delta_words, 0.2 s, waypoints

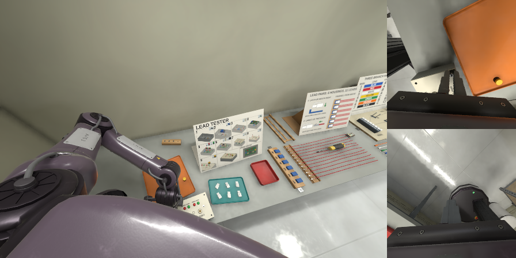R 447 599 -159, 0 100 1, -46 1 -89, 0. L -89 694 109, 0 100 0, 5 0 100, 8. Base. Head 20 50. Camera 755, 0 77 64, 100 0 0

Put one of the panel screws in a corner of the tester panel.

R right 0 L right 0 open 14 B500500500
